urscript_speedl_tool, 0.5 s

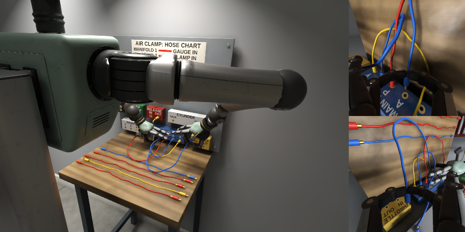R 83 470 831, -45 80 39, -75 -58 32, 0, tips 0 -9 129, 23 89 140, 0 7 131, -23 78 145. L -90 563 984, 58 81 -7, -75 57 33, 1, tips 0 11 129, 23 -95 135, 0 -8 131, -23 -95 136. Base. Camera 604, 1 37 93, 100 -3 0

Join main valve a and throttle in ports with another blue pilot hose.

speedl(in_tool([0.000, 0.000, 0.000, 0.00, 0.00, 0.00]), a=5) # right
rq_move(255) # right
set_thumb([0.000, 0.000, 0.000]) # right
set_index([0.000, 0.000, 0.000]) # right
set_middle([0.000, 0.000, 0.000]) # right
set_ring([0.000, 0.000, 0.000]) # right
speedl(in_tool([-0.010, 0.001, -0.003, 0.00, 0.00, 0.00]), a=5) # left
rq_move(255) # left
set_thumb([0.000, 0.000, 0.000]) # left
set_index([0.000, 0.000, 0.000]) # left
set_middle([0.000, 0.000, 0.000]) # left
set_ring([0.000, 0.000, 0.000]) # left
set_base([0.000, 0.000, 0.000])
